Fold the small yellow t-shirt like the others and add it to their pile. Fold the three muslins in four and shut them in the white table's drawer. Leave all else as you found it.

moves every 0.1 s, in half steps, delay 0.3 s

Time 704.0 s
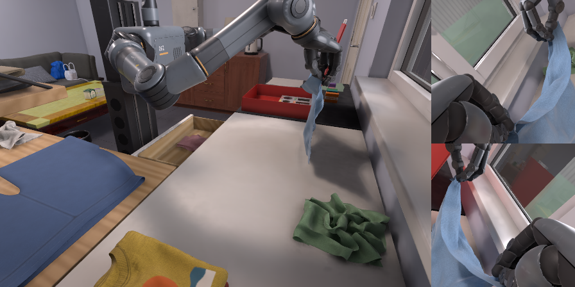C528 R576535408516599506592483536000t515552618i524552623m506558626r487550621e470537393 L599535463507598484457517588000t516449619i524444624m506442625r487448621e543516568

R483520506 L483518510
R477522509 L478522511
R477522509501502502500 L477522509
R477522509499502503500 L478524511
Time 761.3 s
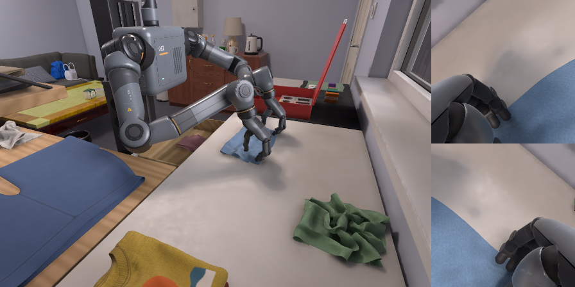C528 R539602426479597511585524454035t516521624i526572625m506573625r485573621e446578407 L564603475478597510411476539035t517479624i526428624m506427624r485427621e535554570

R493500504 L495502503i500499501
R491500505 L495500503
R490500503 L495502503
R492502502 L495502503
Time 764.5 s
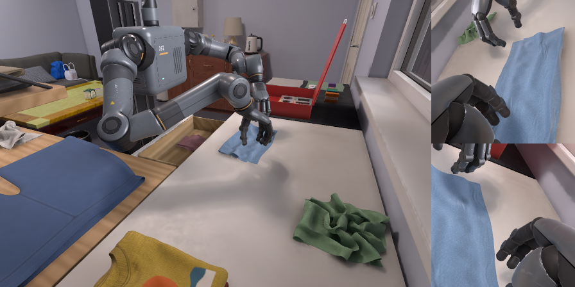C528 R539591426496600498587504549046t517516624i526578624m506578625r485578621e437569396 L549591487499600505481495598046t517484624i526422625m506422625r485422621e528540596

R513504525502464499500m500501500 L476502475497534499500t500501500i500499500m500499500
R513504525502464499500m500501500 L475502473498534501500t500501500i500498500
R511502526502464499500m500501500 L476502475498532501500t500501500m500499500
R511502526502464499500t500499500i500501500r500501500 L476502475497534499500t500502500m500499500r500499500
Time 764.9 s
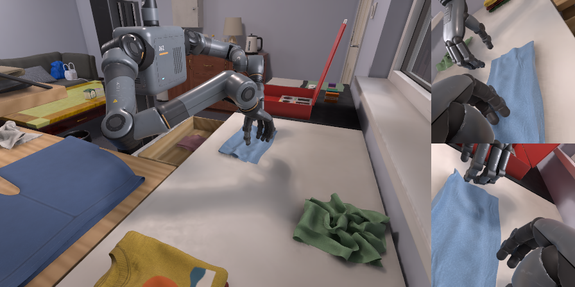C528 R541591430498600498571502570049t517514624i527579624m506580625r484580621e443568396 L544591484501600502507498600048t517486624i526421625m506421625r484420621e530540594

R511502526502464499500m500501500 L476502475497534499500i500499500m500499500
R512504528502466499500 L475502473498532501500
R515506533502480499500 L478506467498518501500
R517510539 L478510460
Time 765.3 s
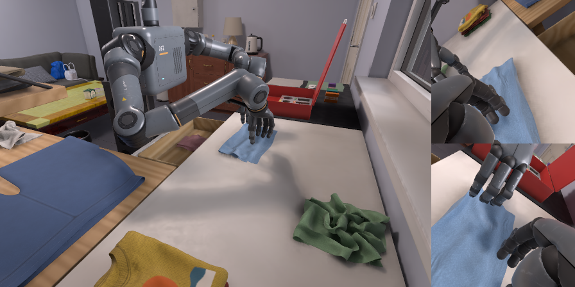C528 R543591436499600499549501587051t517513624i527580624m506581625r484581621e451566397 L539591478501600500533499595051t517487624i527420625m506420625r484419621e533542588

R520510544 L478510455500500500500
R518510545 L479510454
R518510545 L482512455
R518510541 L481510457
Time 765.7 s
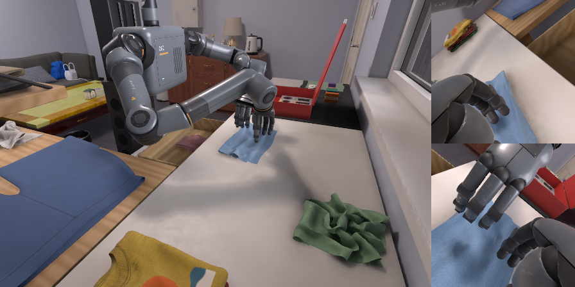C528 R547593444499600500541500591051t517513624i527580624m506581625r484581621e457567401 L534593470500600500540500591052t517488624i527419625m506419625r484419621e536546579

R511506526499500498500 L487506475
hold
L500500500
hold
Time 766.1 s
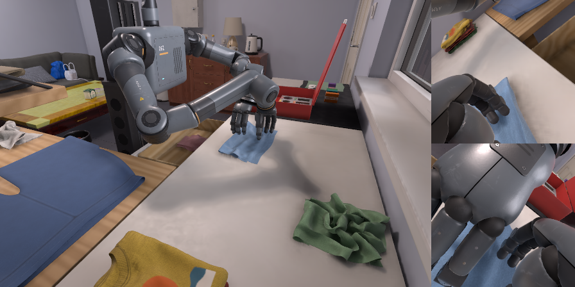C528 R551595452499600500541500591051t517513624i527580624m506581625r484581621e462568404 L530596461500600500540500592052t517488624i527419625m506419625r484419621e537549571

R500502500
R500508500 L500506500
R497512499 L499514503
R497514499 L500518504500502500500
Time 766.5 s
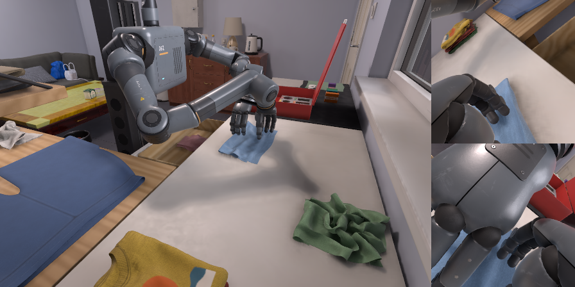C528 R551596452500600500541500591051t517513624i527580624m506581625r484581621e462568404 L530596461500600500540500592052t517488624i527419625m506419625r484419621e537549571

R497516499 L502516503
R498516501500502500500 L501516502
R498516501 L501518502
R497516499 L499516503500502500500
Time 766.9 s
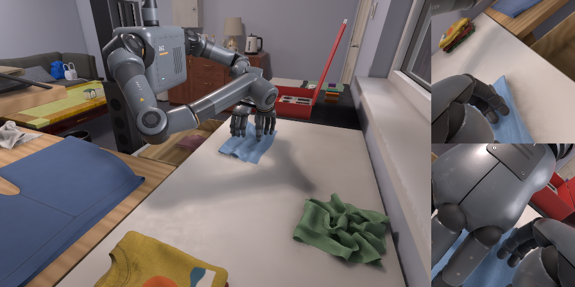C528 R551599452500600500541500591051t517513624i527580624m506581625r484581621e461569405 L531599462500600500541500591052t517488624i527419625m506419625r484419621e537550572

R497514499 L499516503
R498508501
hold
R500500500
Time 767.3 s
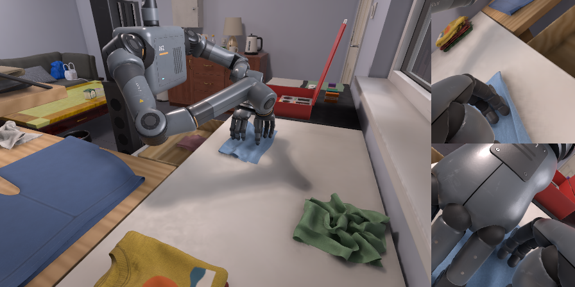C528 R550602452500600500542500591051t517513624i527580624m506581625r484581621e459570405 L531603462500600500542500591052t517488624i527419625m506419625r484419621e536552572

hold
L500500500
R500502500 L500504500
R500506500 L500506500
R500508500 L500506500
R500506500 L500506500
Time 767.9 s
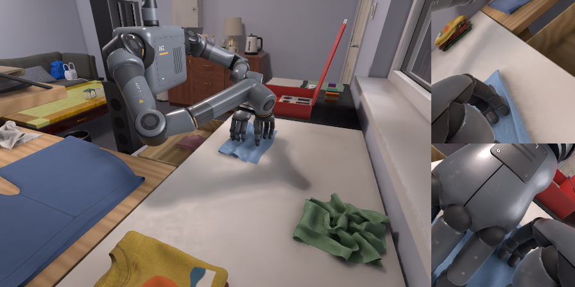C528 R550603452500600500542500591051t517513624i527580624m506581625r484581621e459570405 L531603462500600500542500591052t517488624i527419625m506419625r484419621e536552572

R498506501 L500508500
R500508500 L500508500
L500508500
Lm500499500
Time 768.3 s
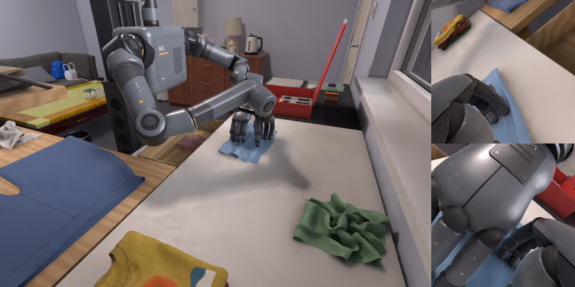C528 R550604452500600500542500591051t517513623i527580624m506581625r484581621e459571405 L531605462500600500542500591052t517488624i527419625m506419625r484419621e536552572

R499508498i500501501
Lt501499500
hold
Rt500499500
hold
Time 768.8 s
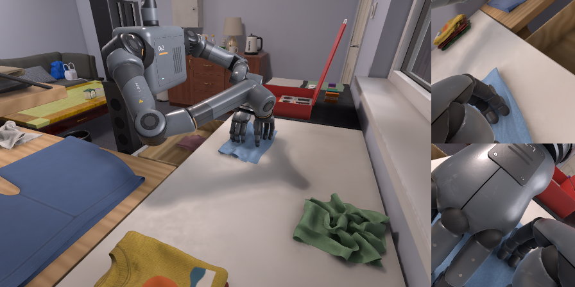C528 R550603452500600500542500591051t517513623i527580625m506581625r484581621e459571405 L531605462501600500542500591052t516488624i527419625m506419624r484419621e536553572

Ri500502500
Lm500498501
hold
Rt500500501i500500499r500498500 Lt500497500i500501500m500501501r500502500
Rt500507500i500496500m500498500r501494500 Lt501491500i500504500m500502500r501506500
Rt501514498i499492499m500496499 Lt501483498i499509499m500504499
R500508500t501519497i499490499m500494499 L501506502501500502500t501479497i499512499m500506499r500505500
Rt501516497i499490499m500494499r500496500 Lt501484497m500506499r500505500
Rt500507500i500494500m500495500r500495500 Lt501494499m500505500r501506500
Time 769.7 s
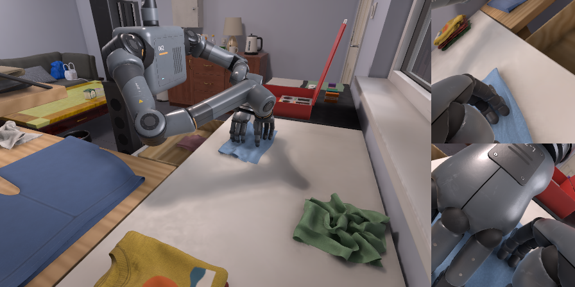C528 R550603452500600499542500591048t517514624i526579625m506580625r485577621e459571405 L531605462501600500542500591047t517485624i526422625m506420625r485423621e536553572

Rt500499501r501494500 L501506502t500501501m500504500r501507500
R499508498m500497500r501494500 L501506502500500500500t500504502
Rt500497501m500497500r500495500 L503508501t499505501m500502500r500504500
Rt500497501 Lm500502501r500503500
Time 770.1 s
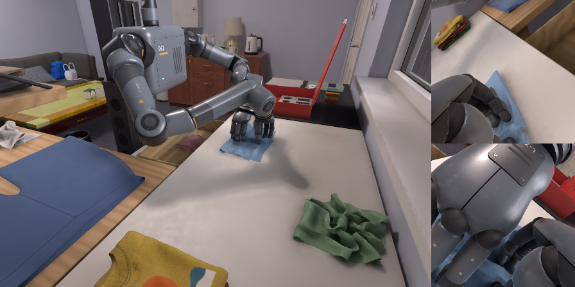C528 R550604452500600500542500591023t518531622i526569624m506573624r485572621e459571405 L531605462500600500542500591022t518468621i526431624m506428624r485430621e536553572

Rt500497501r500498500 Lt499504501
Rt500495501i500501501m500501501r500501500 Lt500505501i500498501m500499501r500498500
Rt499492501i500504501m500504501r499506500 L501508502t500508502i500495501m500496501r499493500
Rt499490501i501506501m500505501r499510500 Lt500510501i501493500m500494500r499490500
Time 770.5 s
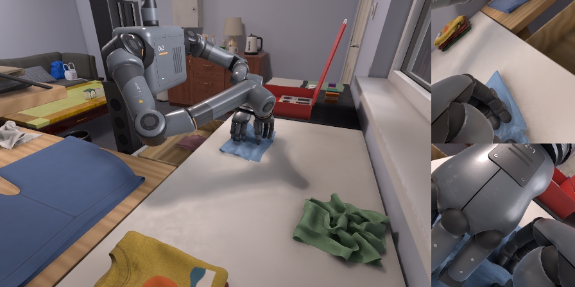C528 R550604452500600500542500591024t517529622i526569624m506570624r486566621e459571405 L531605462500600499542501591024t517472622i525432624m506430624r486435621e535553572

Rt500491501i501507501m500504500 Lt500509501i501493501
Rt500492501i501507501 L501508502t500510500i501494500m500495500
Rt500493500i501506500 Lt500509501m500497501
Rt500494500i501506500 Lt499508501m500499501r500499500
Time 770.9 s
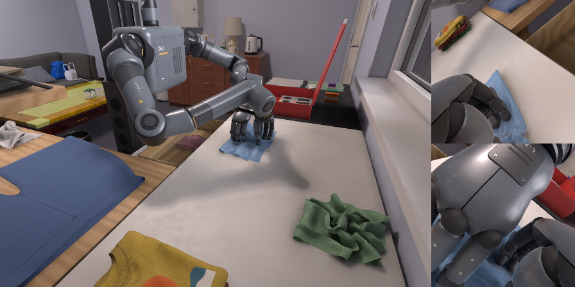C528 R550604452500600500542500591034t517522623i526572625m506574625r485574621e459571405 L530605462500600499542500591033t517476623i526427624m506426624r485426621e536553572

R499508498t500497500i500503500m500499500r500498500 Lt500502501i500500501m500502501r500501500
Rt500501500i500501500 L503508501t500495500i500502500m500501500r500504500
Rt501512499i500494500m500497500r501494500 Lt501484497i499508499m500503499
Rt502522496i499488498m500495498 Lt502475494i499513497m500506498r500504500
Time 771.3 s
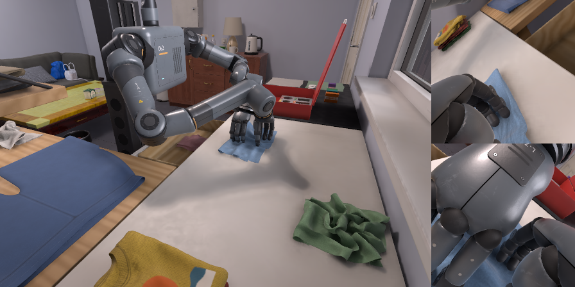C528 R550604452500600500542500591042t517517623i526576624m506575625r485575621e459571405 L530605462500600500542500591042t517482624i526423625m506425625r485425621e536553572

Rt503530492i499483497m500492498 L501506502t502473492i499515497m500508498r500503500
R501508497t502525492i499484496m500491498r500496500 Lt502483495m500507499r500504500
Rt500509498i499493499r500495500 L500504500t500497500i500504500r500505500
R500506500t499496503i500499501m500497501r501494500 L500504500t499506503i500499501m500502501r500505500
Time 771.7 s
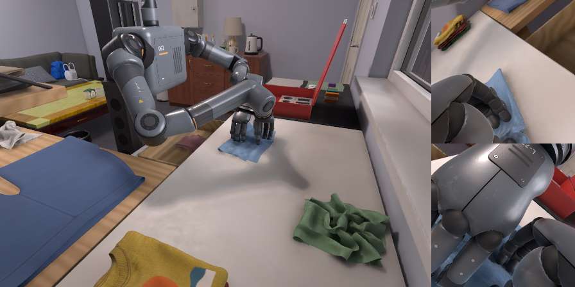C528 R550604452500600500542500591014t518537620i525565623m506569623r485570621e459571405 L531605462500600500542500591010t518460619i525436622m506431623r485430621e535553572

Rt499493503i500500501r500494500 L500506500t499508504r500505500
Rt499493503i500501501r500495500 Lt499508503i500497501
R499508498t499494502r500496500 L501508502t500506503i500497502m500499502r500503500
Rt499495502i500503502m500500501 Lt500505502i500496502
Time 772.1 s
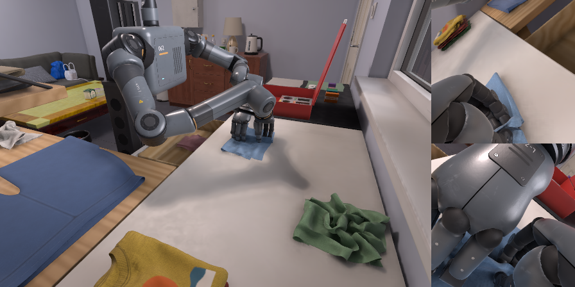C528 R550604452500600500542500591004t518541620i525560622m506563623r486563621e459571405 L531605462500600499542501591006t518460620i525439622m506435623r486436621e535553572

Rt500495502 Lt500505501
Rt500494502i500504502m500502501r500502500 Lt499507501i500496501m500498501r500498500
Rt500491501i501508501m500505500r499507500 Lt499510502i501494501m500496501r499494500
Rt499488501i501509501m500506500r499509500 L501508502t499511502i501492501m500495501r499492500
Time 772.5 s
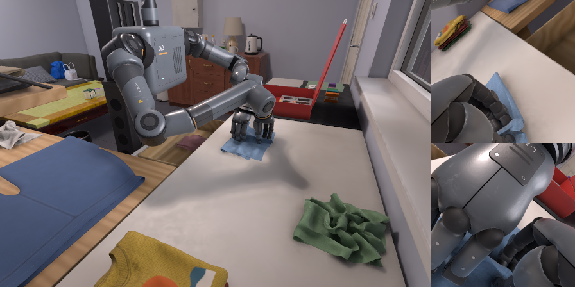C528 R550604452500600500542500591009t517536622i525560623m506563624r486559621e459571405 L531605462500600499542501591011t518464622i525438623m506435624r486438621e535553572

Rt499489501i501509501m500505500r499508500 Lt500510502m500495501
Rt500490501i501508501 Lt500510501i501494501m500496501
Rt500491501i501507501 L503508501t500510501
R500508500i501507501 Lt500509501m500497501
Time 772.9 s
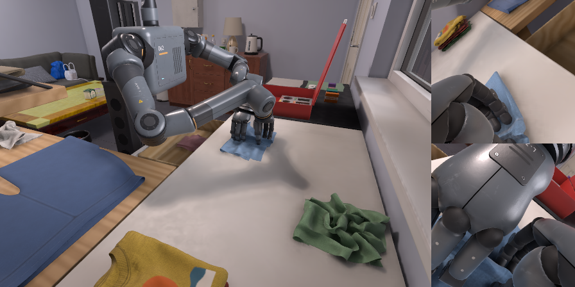C528 R550604452500600500542500591022t517528622i525566624m506569624r486568621e459571405 L531605462500600499542501591022t517471623i525432624m506432624r485431621e535553572

Rt500498501i500502501m500498500r500498500 Lt500503501i500501500m500501500r500502500
Rt501509499i500497500r500495500 L501508502t500494499i500503499r500505500
R501510497t502522495i499489498m500495499 Lt501484497i499508498m500504499
Rt503533489i499483495m500492497 L500506500t502476493i499512497m500506498
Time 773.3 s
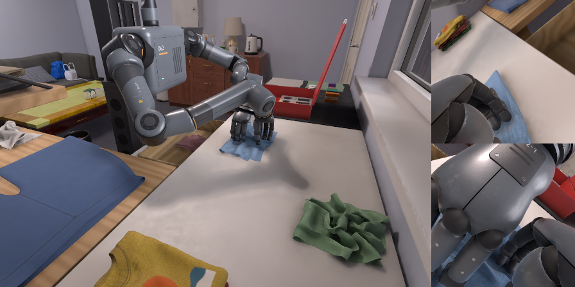C528 R550604452500600500542500591031t517523623i526570624m506570624r485570621e459571405 L531605462500600500542500591030t517476623i526430625m506430625r485430621e536553572

R499508498t503526490i499484495m500492497r500497500 L502506499t503476492i499512497m500507498r500502500
Rt501512496i499491498m500494499r500496500 Lt502482493i499510497m500507499r500503500
Rt501503499i500495499m500498500r500496500 L500504500t501493498i500506499m500504500r500504500
R500506500t500499501i500497500m500499501r500496500 L500506500t500499501i500503500m500502501
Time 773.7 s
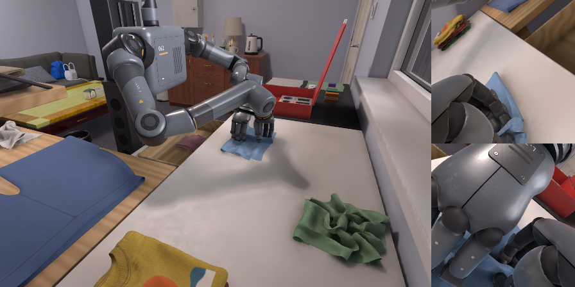C528 R550604452500600500542500591000t518545618i525560622m506562622r486565621e459571405 L531605462500600500542500591001t518456618i525440622m506436622r486435621e535553572

R500508500t500497502i500498500r500496500 Lt500502501i500502500r500503500
R499508498t500495502i500500501m500500501 L501508502t500503502r500503500
Rt500495502 Lt500504502i500500501r500503500
Rt500495502i500502501m500501501r500501500 L501508502t500505502i500499501m500499501r500501500
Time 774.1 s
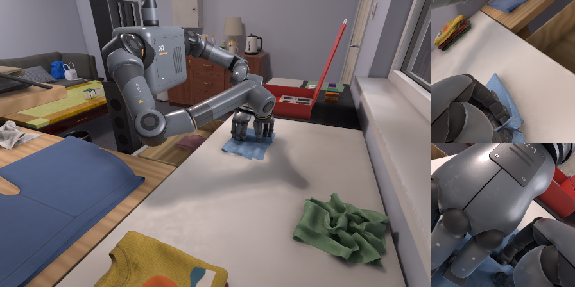C528 R550604452500600500542500591000t518543620i525559623m506560623r486560621e459571405 L531605462500600499542501591001t518457620i525441623m506439623r486439621e535553572

R499510498t499494502i500503501m500501501r500503500 Lt499507502i500497501r500498500
Rt499493502i500503502m500502501r500504500 Lt499508502i500496501m500498501r500496500
Rt499495502i500502502m500500501r500502500 Lt499506502i500498501m500500501r500498500
R501510497t500499501i500503501r500497500 L501508502t500499500r500503500
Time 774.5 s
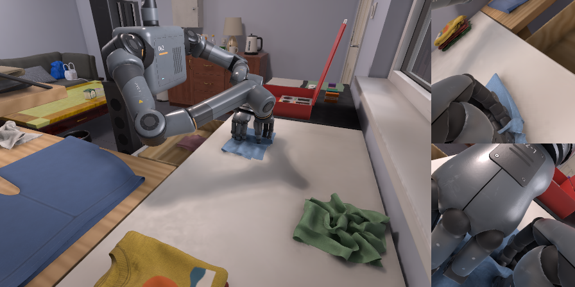C528 R550604452500600500542500591005t518538622i525559623m506561624r486559621e459571405 L531605462500600499542501591005t517462622i525441623m506439623r486441621e535553572

R501510497t501508498i500499499m500497499r500495500 Lt501492497i500504499m500501499
Rt501511496i500496498m500496498 Lt502486495i499507498m500503499
R500508500t501511497 Lt502485495i499508498m500504499
Rt501514495i499492498m500495499 L501506502t503478490i499513495m500507498r500501500
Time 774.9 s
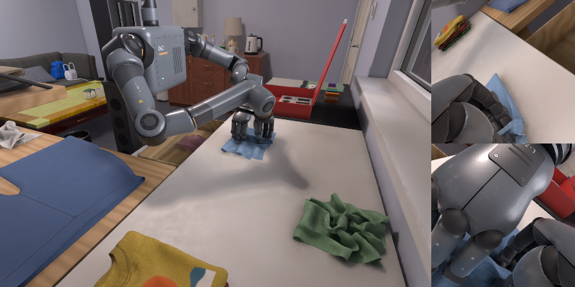C528 R550604452500600500542500591006t517538622i525559624m506561624r486559621e459571405 L531605462500600499542501591004t517461622i525441623m506440624r486441621e535553572

R499508498t503521490i499488496m500494498 Lt504474487i499515494m500508497
Rt504526486i499485494m500492497r500499500 Lt504473486i499517493m500509497r500502500
Rt504527485i499484493m500492496r500498500 L501508502
Ri499483493 Lt504472485m500509496r500502500
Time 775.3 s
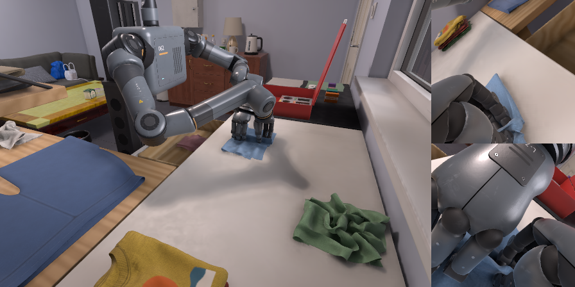C528 R550604452500600500542500591000t517543621i525558623m506557623r487557621e459571405 L531605462500600499542501591000t517458621i525442623m506441623r487443621e535553572

Li498518492m500509496r500502500
hold
Rt505526486m500492497r500499500 Lt505472485
Lm500510496
Ri499483493
Rt505527486i499482493 L501506502i498519492
hold
Rt506527485m500491496
Rt506528485i498481492r500499500
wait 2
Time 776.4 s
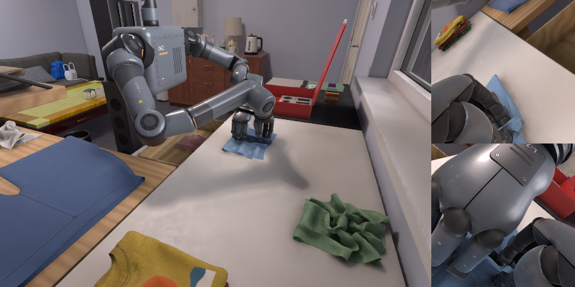C528 R550604452500600500542500591000t516545621i524558624m506556624r487553621e459571405 L531605462500600499542501591000t517457621i525441624m506441624r487445621e535553572

R502502499500500500500 L502500499500500500500
hold
R502502499t506528484m500490496r500499500 L500502500r500501500
hold
R500500500 L500500500
hold
Lt505471485
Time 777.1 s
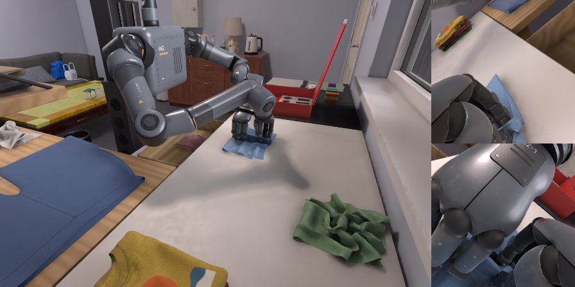C528 R550603452500600500542500591000t516545621i524558624m506556624r487552621e459571405 L531605462500600499542501591000t517457621i525441624m506442624r487445622e535553572

hold
Li498520492r500501499
Rt505525487i499482493m500491496 Lt504477489i499517494m500509497
Rt503513494i499489496m500495498r500502500 Lt503484493i499513496m500507498r500502500
Rt501496501i500499500m500502500r499506500 Lt502485494i499512496m500506498r500501500
Rt501490502i500502500m500504500r499507500 Lt501494498i499506498m500503499r500498500
Rt501489502 Lt500504501i500501500m500500499r500495500
Rt501491502i500502501m500503501 Lt500508501i500499500m500499500r499494500
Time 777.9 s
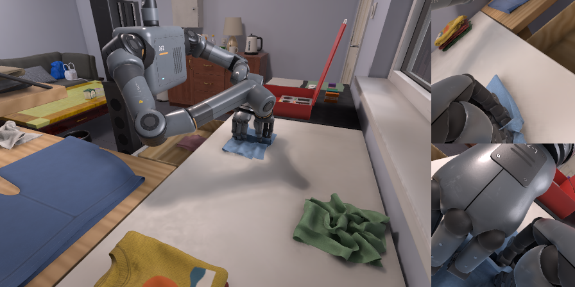C528 R550603452500600500542500591000t516543622i524557624m506556624r487554621e459571405 L531605462500600499542501591000t517458622i525442625m506442625r487446621e535553572

Rt500496501m500501501 Lt500509501i500498500m500498500
Lt500506501
Rt500497500i500503500m500502500r500502500 Lt500504500i500496500m500497500r500497500
Ri500504500
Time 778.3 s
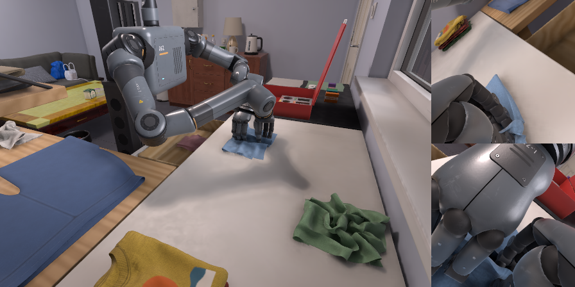C528 R550603452500600500542500591010t517533624i525559625m506560625r486559621e459571405 L531605462500600499542501591006t517464623i525442624m506441624r486441621e535553572

Rr500502500 Lt500502500i500498500
Rt499498500
Rt499496500i500504500m500502500r500503500 Lt500504500i500498500m500498500r500498500
hold
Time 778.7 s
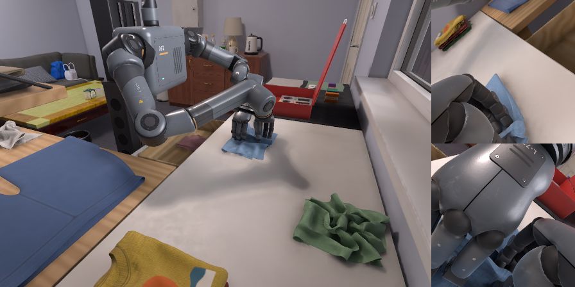C528 R550603452500600500542500591014t517531624i525562625m506562625r486561621e459571405 L531605462500600499542501591013t517468623i525438624m506439624r486438621e535553572

Rt500494500i501506500m500504500r500504500 Lt500506500i500496500m500496500r500496500
Rt500495500 Lt500505500
Rt500493500i501506500m500504500r500504500 Lt500507500i500496500m500496500r500496500
Lm500497500
Rt500494500i501506500m500504500r500504500 Lt500506500i500496500m500496500r500496500
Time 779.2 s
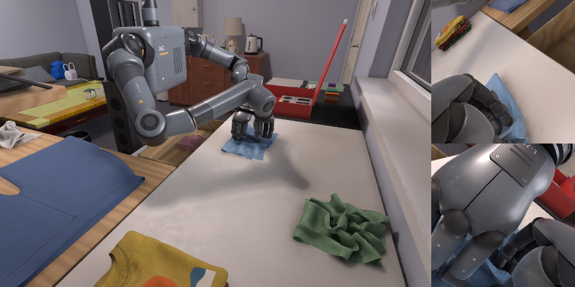C528 R550603452500600500542500591022t516527623i525567625m506565625r486565621e459571405 L531605462500600499542501591020t517472623i525435624m506436624r486435621e535553572

Lt501504501
Rt501495500i500505500m500504500r500504500 Lt501506501i500496500m500496500r500496500
hold
Rt501495500i500504500m500504500r500504500 Lt500505500i500496500m500496500r500496500
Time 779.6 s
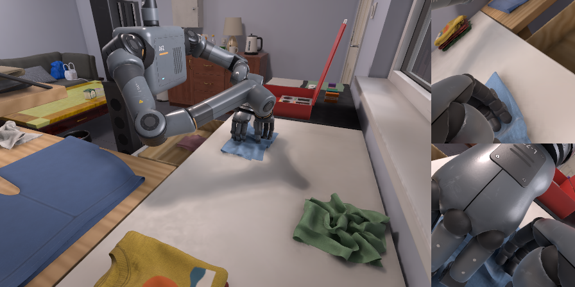C528 R550603452500600500542500591033t516521623i526573624m506569625r485569621e459571405 L531605462500600499542501591031t517479623i526431624m506431624r485431621e535553572

hold
Rt500495500i500504500m500504500r500504500 Lt500505499i500496500m500496500r500496500
Lt500504500m500497500
Rt500495500i500504500m500504500r500504500 Lt500505500i500496500m500496500r500496500
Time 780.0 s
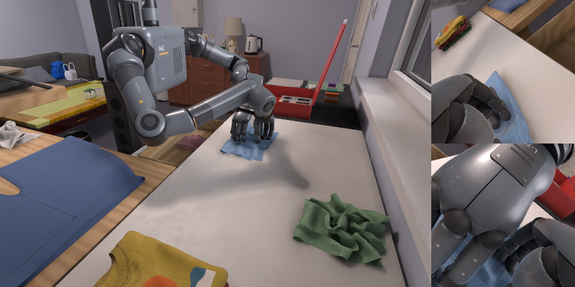C528 R550603452500600500542500591042t517517623i526577624m506573625r485573621e459571405 L531605462500600499542501591040t517483624i526427624m506427624r485427621e536553572

Lm500497500
Rt500495500i500505500m500504500r500504500 Lt500504500i500496500m500496500r500496500
Lm500497500
Rt499495500i500505500m500504500r500504500 Lt500504499i500496500m500496500r500496500
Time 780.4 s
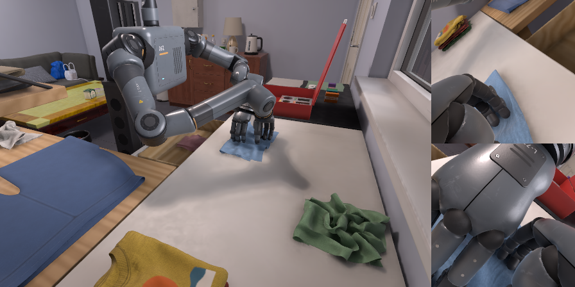C528 R550603452500600500542500591050t517512623i527581624m506578625r485578621e459571405 L531605462500600499542501591049t517488623i526423624m506423624r485422621e536553572

Rt499497500i500503500 Lm500497500
Rt500501500i500499500 Lt500503500
Rt500503500i500497500m500502500 Lt500499501i500499500
Rt500506500m500498499r500496500 Lt500497501m500499500
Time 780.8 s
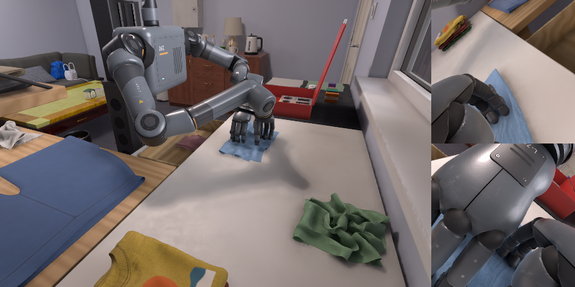C528 R550604452500600500542500591060t517507623i527586624m506581625r484582621e459571405 L531605462500600499542501591056t517491623i527419624m506419624r484418621e535553572

Rt500511500i500495500m500496499r500495500
Rt501512500i500494500m500495500r500495500 Lt500497500
Rt501507500i500496500m500496500r500496500
Ri500497500m500496500r500495500 Lt500498500
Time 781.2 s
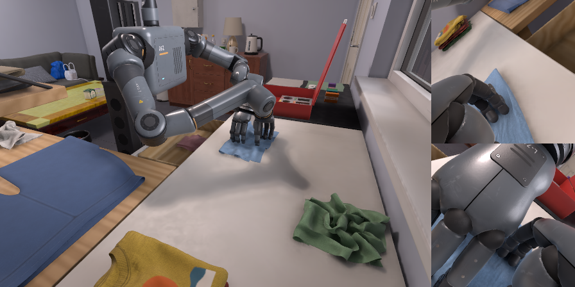C528 R550604452500600500542500591053t517512623i527583624m506581624r484580621e459571405 L531605462500600499542501591057t517491624i527417624m506417624r484417621e535553572

Rt500501500i500498500m500496500r500495500 Lt500498500
Rr500496500
R499496498t500499500m500499500 L500494500t500497500i500502500m500501500r500504500
R498486497498500501500t500496500i500501500m500503500r500504500 L499482503501500502500t500493500i500504500m500502500r501506500
